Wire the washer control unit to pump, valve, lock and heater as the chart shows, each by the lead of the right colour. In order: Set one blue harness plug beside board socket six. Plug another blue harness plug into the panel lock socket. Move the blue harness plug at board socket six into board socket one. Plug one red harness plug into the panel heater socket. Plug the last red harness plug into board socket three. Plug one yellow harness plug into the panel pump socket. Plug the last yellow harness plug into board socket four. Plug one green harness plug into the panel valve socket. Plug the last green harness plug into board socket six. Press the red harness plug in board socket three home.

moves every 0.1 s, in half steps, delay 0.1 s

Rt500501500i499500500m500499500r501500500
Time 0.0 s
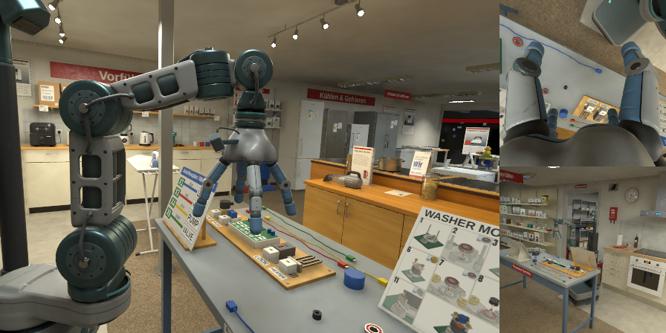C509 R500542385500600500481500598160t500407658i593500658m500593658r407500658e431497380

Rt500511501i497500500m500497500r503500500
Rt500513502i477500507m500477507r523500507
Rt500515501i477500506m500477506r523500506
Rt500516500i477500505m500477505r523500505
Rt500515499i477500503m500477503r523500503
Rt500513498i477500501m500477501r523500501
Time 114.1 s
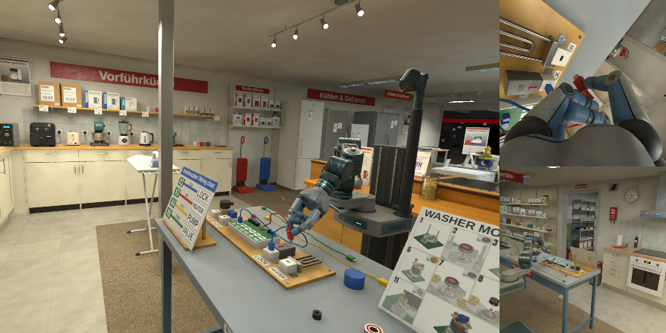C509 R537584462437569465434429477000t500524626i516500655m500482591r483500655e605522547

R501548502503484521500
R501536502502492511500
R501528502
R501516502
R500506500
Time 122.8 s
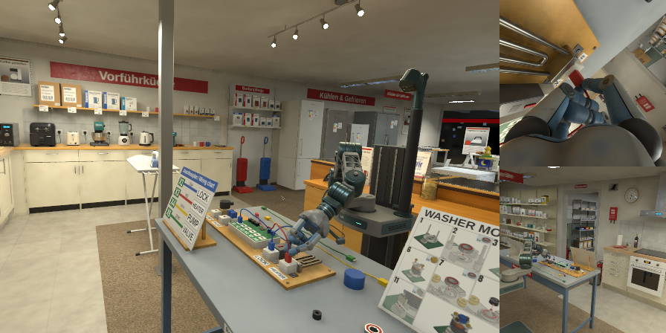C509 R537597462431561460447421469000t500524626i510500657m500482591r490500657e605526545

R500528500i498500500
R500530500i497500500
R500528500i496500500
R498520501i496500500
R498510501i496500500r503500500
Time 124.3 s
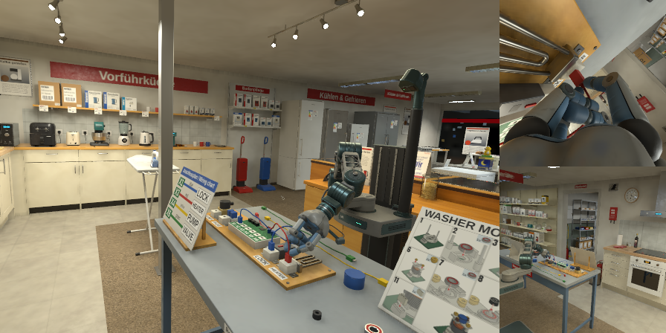C509 R537597462432562461447421468000t500524626i520500657m500482591r486500656e605526545

Ri509500500r490500500
Ri505500500r490500501
Ri503500501
Rr496500501
hold
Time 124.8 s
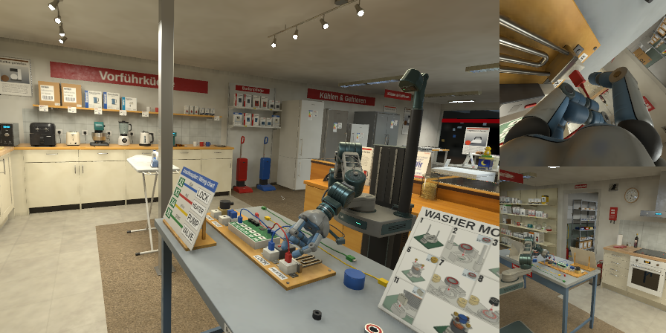C509 R537597462432562461447421468000t500524626i527500658m500482591r474500657e605526545

Ri499500500
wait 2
R515492510e505496513
R533484520
R549472529
R559462535
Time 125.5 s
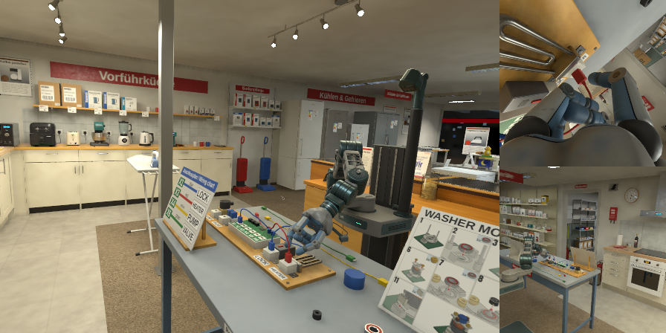C509 R543594465432562460447421468000t500524626i526500658m500482591r474500657e608522549

R567446540503498498500
R568432551510494497500
R549434576520490491500
R520450602530484487500
R484478616538478482500
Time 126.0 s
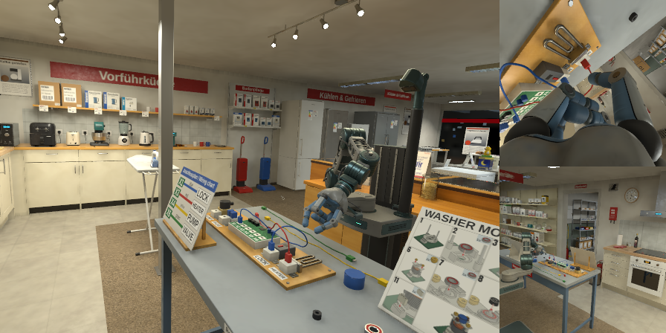C509 R556579482438569463446428455000t500524626i526500658m500482591r474500657e612508567

R459500621545474478500
R447512621549470476500
R446514622549470476500
R446516622551470477500
R445516620551468477500
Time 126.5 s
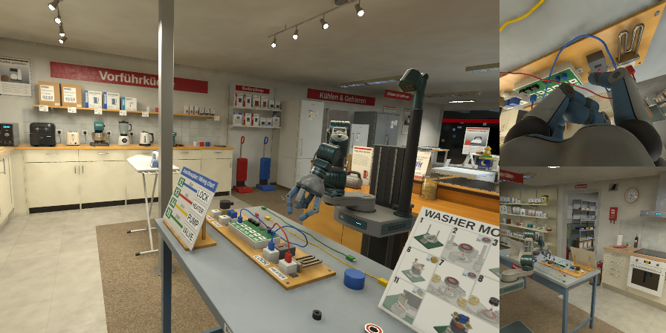C509 R545582513460590484452464420000t500524626i526500658m500482591r474500657e603503584

R445518617550468475500
R445516620549470476500
R445518617550470478500
R445520617551470477500
R447524616551470477500
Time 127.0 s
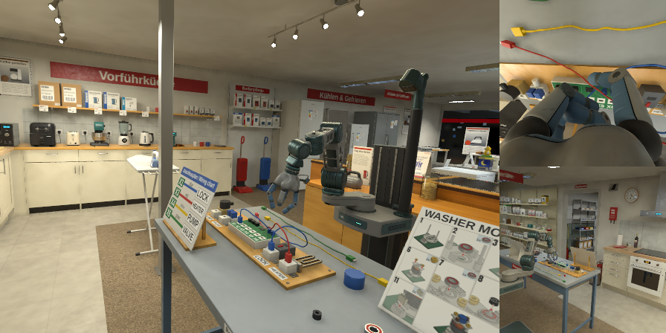C509 R532587545480597516475511404000t500524626i526500658m500482591r474500657e593507581

R449528615550470478500
R453540610551470480500
R459550600551470480500
R466556585546474483500
R471554570536478486500
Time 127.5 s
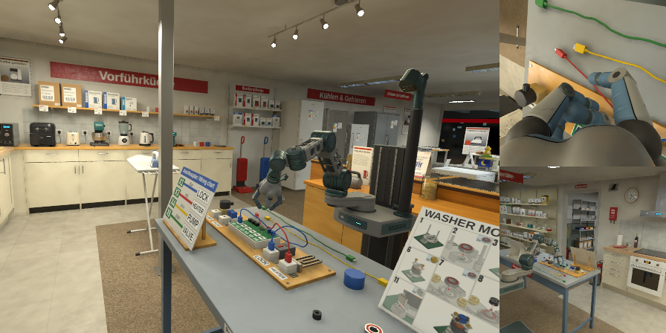C509 R521597572489586550505551414000t500524626i526500658m500482591r474500657e581518568

R478546554527484491500
R484536540518490494500
R490520519
hold
hold
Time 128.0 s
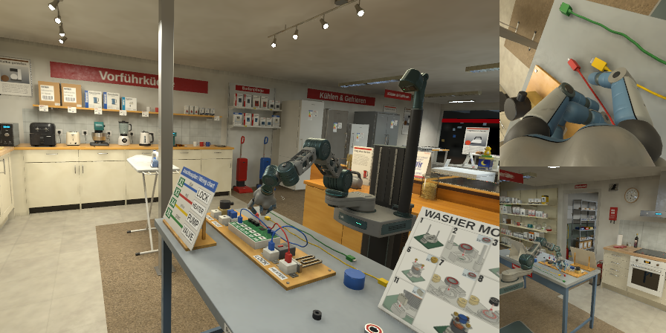C509 R518604581489579560515561422000t500524626i526500658m500482591r474500657e576524565

hold
R499506522
R497510543
R494512561500498500500
R492512562500496500500
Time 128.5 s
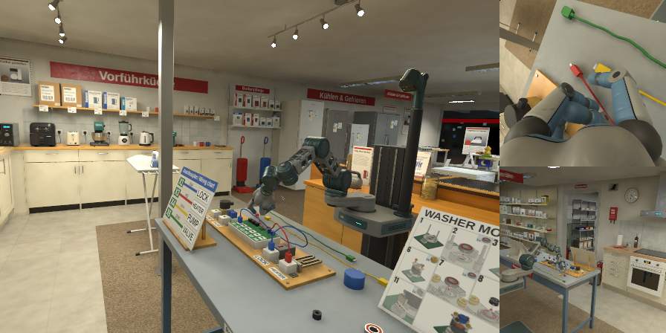C509 R517606588488579560515562423000t500524626i526500658m500482591r474500657e575521571

R493518552
R497520539500498500500
R506516522
R513506511e506494515
R516500504e508494514
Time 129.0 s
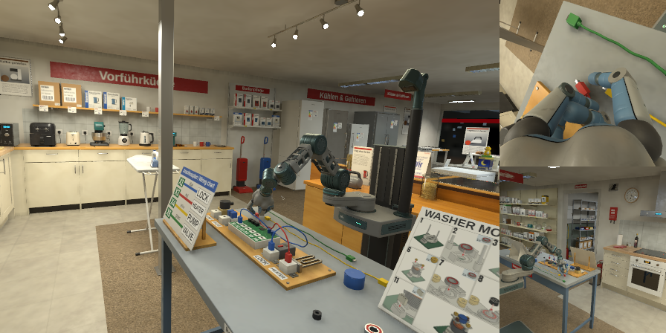C509 R517610597487579560516562423000t500524626i526500658m500482591r474500657e575519577

R516498504
R518498503
R518500503
R516500504
R515502503r500500501
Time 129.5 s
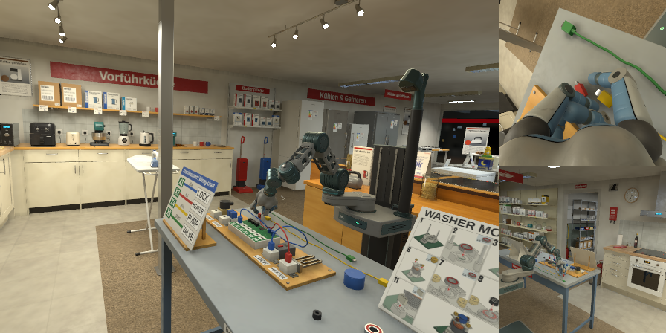C509 R522610598487579560516562423000t500524626i526500658m500482591r474500657e577517580

R515502503
R514500501
R508490491
R499482475r501500499
R495482459
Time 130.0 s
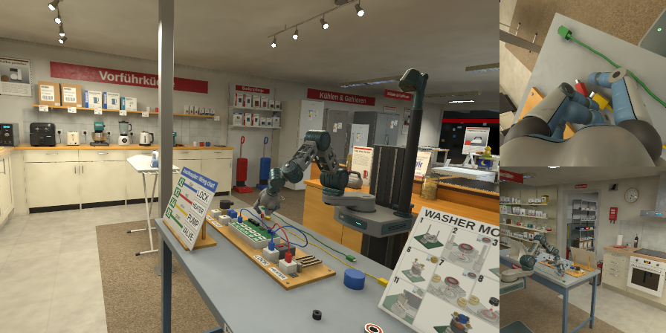C509 R524608596487579560516562423000t500524626i526500658m500482591r474500658e579515579

R494488453
R495494455r499500500
R495498464
R497498479
hold
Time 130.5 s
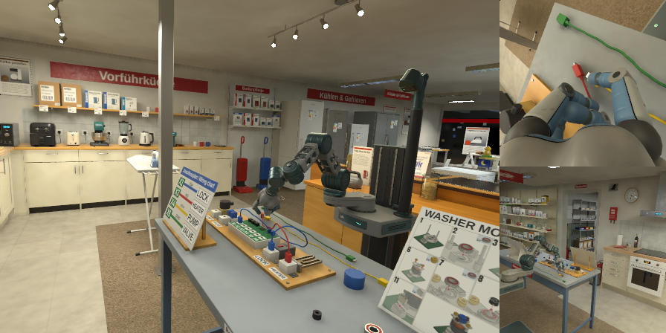C509 R523606586487579560517562423000t500524626i526500658m500482591r474500657e579519572

R500500500
hold
hold
R495500515500506500500
R488502532500512500500
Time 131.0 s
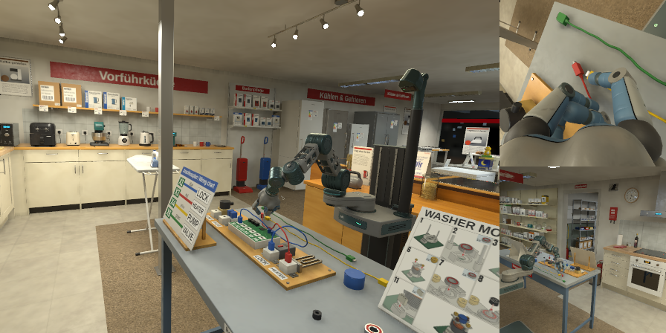C509 R523606587488579561515562423000t500524626i526500658m500482591r474500657e579519572

R484506544500518500500
R484508544500522500500
R489512537500520500500
R491516528500516500500
R488512516
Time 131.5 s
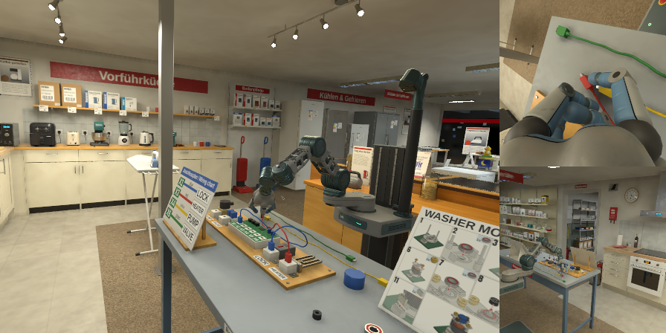C509 R520609597498579562503562421000t500524626i526500658m500482591r474500657e572523575

R484508505
R483502498
R484500500
R484498500
R484498500
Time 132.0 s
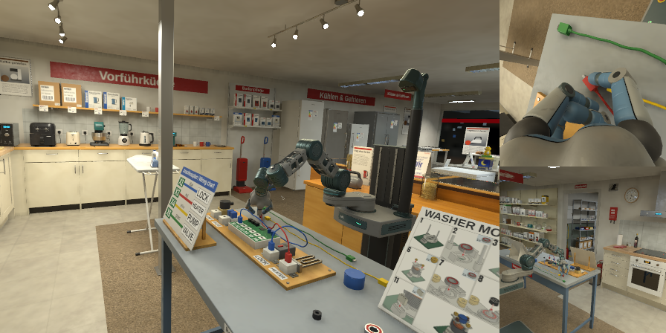C509 R516610598499579562502562421000t500524626i526500658m500482591r474500657e569527574

R483500498
R483502498
R482502501
R485500497
R495490487
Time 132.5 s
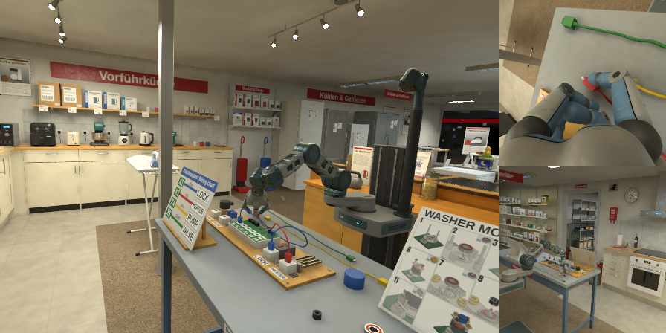C509 R511610598499579562502562421000t500524626i526500658m500482591r474500657e566531573

R507482475
R516482463
R519488457
R517494458e513508458
R514496464500502500500e512508461
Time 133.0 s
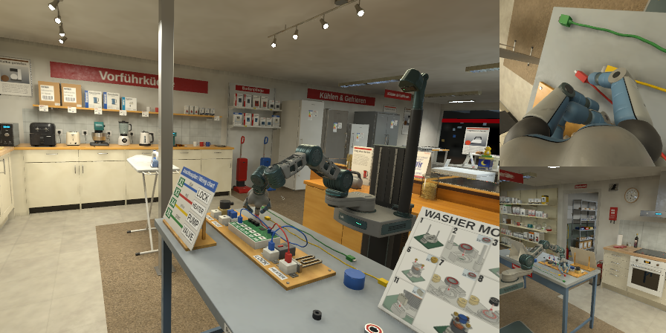C509 R514606589499579562502562421000t500524626i526500658m500482591r474500657e569532565

R509498479e508506474
Re502504492
hold
hold
hold
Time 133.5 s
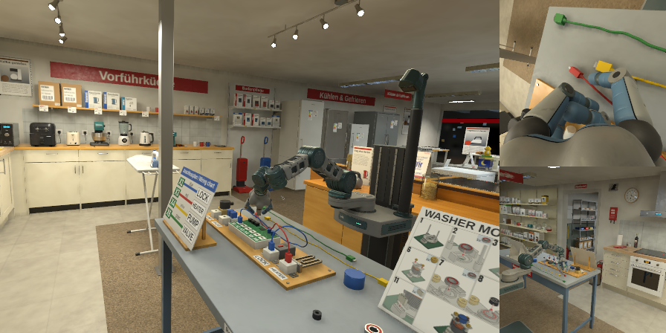C509 R515606586499579561501561421000t500524626i526500658m500482591r474500657e570533562

R502502515500492500500
R502502531500484500500
R504504544500476500500
R504508544500470500500
R502514536500472500500
